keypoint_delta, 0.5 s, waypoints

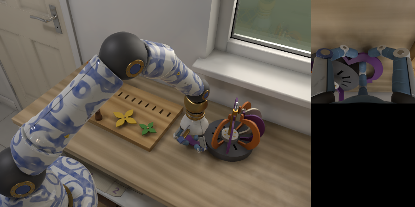R 115 794 644, 2 100 0, -47 1 88, 27, tips 0 -21 131, 19 10 132, -19 10 132. Base. Camera 816, -1 68 73, 100 2 0

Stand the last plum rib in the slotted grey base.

R500482501493500512506500487t500502499i491498496m510497494 B500500500
